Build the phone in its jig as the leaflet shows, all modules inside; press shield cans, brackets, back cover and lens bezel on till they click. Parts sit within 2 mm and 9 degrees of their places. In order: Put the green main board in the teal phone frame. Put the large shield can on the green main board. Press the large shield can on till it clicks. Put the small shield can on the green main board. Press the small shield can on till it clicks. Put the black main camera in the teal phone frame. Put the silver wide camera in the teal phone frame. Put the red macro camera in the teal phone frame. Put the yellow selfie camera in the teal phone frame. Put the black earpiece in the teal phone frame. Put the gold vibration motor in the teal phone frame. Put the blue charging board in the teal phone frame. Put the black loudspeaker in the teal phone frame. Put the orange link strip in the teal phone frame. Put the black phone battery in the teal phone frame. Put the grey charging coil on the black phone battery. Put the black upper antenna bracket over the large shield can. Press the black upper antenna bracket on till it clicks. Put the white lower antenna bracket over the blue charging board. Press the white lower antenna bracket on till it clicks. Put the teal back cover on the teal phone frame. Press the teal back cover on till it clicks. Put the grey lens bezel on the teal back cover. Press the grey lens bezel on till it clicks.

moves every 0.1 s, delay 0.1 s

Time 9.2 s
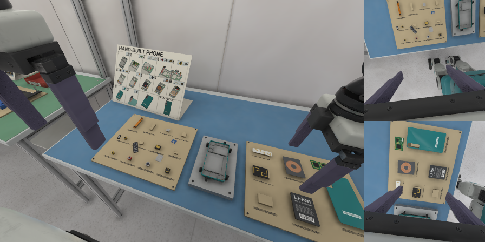C542 R577589304500600500467500405128e614505241 L449551298501600500595499468128e381494263 E520542

L494500510500488493500e489515496
L493501513500486493500
L492502514499484492500
L492504516498482491500
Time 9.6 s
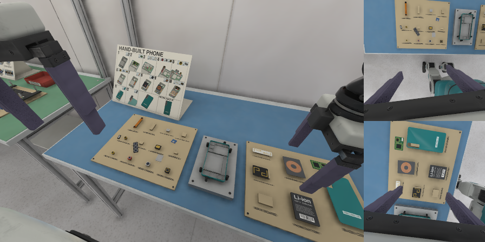C542 R577589304500600500467500405128e614505241 L446551302511599501598489486128e377500262 E520542

L492507517497481490500
L493509518496480489500
L495511518494480489500
L498514519492480490500e492532510
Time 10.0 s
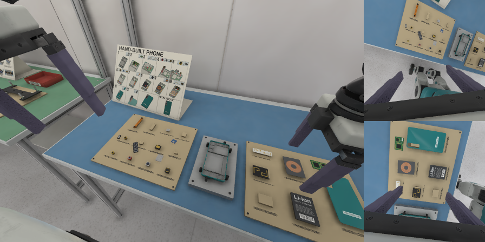C542 R577589304500600500467500405128e614505241 L443553309527596501595474516128e370514263 E520542

L502517520491481491500e495533515
L506520520490482492500e498535519
L510521519489483493500e502535524
L515522518488485495500e506532528
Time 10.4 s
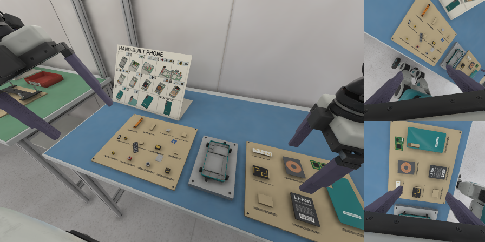C542 R577589304500600500467500405128e614505241 L443561318541591498581464546128e368529270 E520542

L521523517488487497500e510530531
Re499499501 L525524516488488499500e514525532
L528523515488489501500e517517534
L532521514489490504500e522511537
